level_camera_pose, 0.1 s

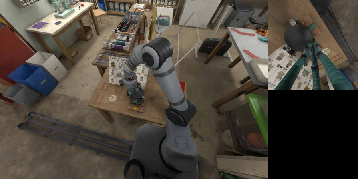R -30 698 413, 0 100 -1, -20 -1 -98, 15. Base. Head 15 57. Camera 914, 0 84 54, 100 0 0
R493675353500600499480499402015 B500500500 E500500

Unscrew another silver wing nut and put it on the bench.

R493674354501600499532499405000
